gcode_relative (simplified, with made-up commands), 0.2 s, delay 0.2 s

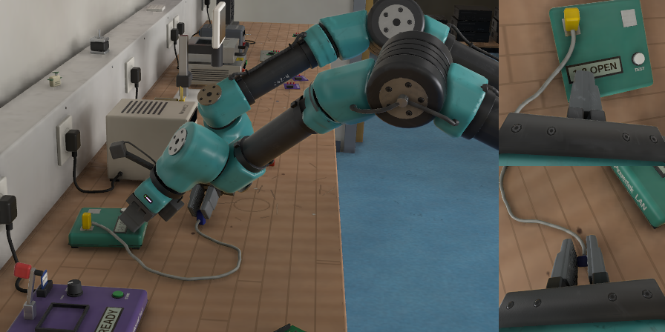R 785 -78 35, 19 74 -64, 97 -25 1, 15. L 890 34 51, 63 -15 -76, -23 -97 0, 0. Camera 566 1347 623, 8 -94 -33, -99 -10 3

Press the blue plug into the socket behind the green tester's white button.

T1 G91 G1 X6.4 Y1.8 Z15.2 A0.0 B0.0 C-0.7 S0.7
T2 G91 G1 X0.0 Y0.0 Z0.0 A0.0 B0.0 C0.0 S0.3
